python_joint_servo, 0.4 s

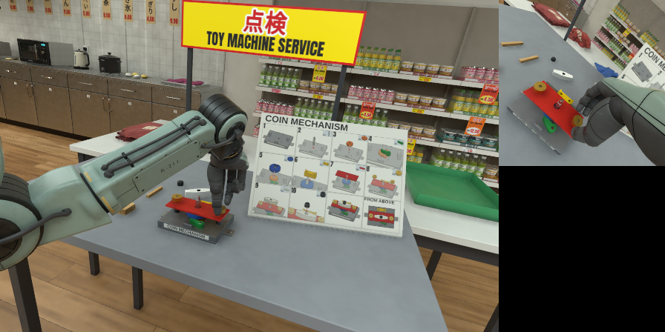R joints 48 1 114 24 -85 -37, 453 -268 79, 0 0 -100, 99 -11 0, 35, tips 19 29 149, 31 83 150, 9 84 150, -13 49 79. Torso joints 773. Base. Camera -176 -342 419, 94 2 -35, 6 -99 10
arm.servo_j([0.833, 0.014, 1.986, 0.411, -1.492, -0.651])
arm.gripper.move(0.035)
arm.move_thumb(0.019, 0.029, 0.149)
arm.move_index(0.031, 0.083, 0.150)
arm.move_middle(0.009, 0.084, 0.150)
arm.move_ring(-0.013, 0.049, 0.079)
torso.move(0.773)
base.move(0.000, 0.000, 0.000)

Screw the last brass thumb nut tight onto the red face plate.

arm.servo_j([0.881, 0.092, 1.901, 0.559, -1.633, -0.928])
